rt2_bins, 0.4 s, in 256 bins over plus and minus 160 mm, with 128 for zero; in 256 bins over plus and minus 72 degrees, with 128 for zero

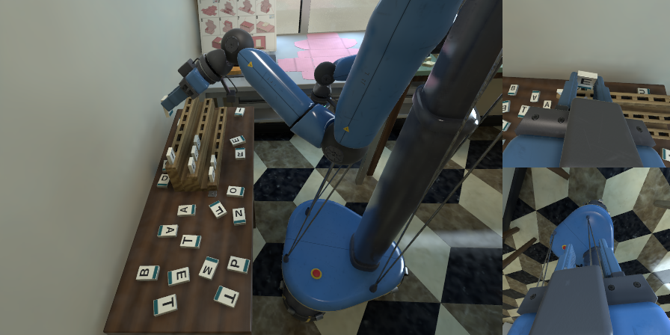R 186 -205 804, 7 1 -100, -48 -87 -4, 44. L 555 124 1099, 79 25 -56, 18 -97 -19, 31. Base. Camera 193 660 1489, 19 -65 -73, -97 -23 -5

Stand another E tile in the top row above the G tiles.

0 128 128 128 128 128 128 137 133 115 72 114 118 132 212 128 128 128
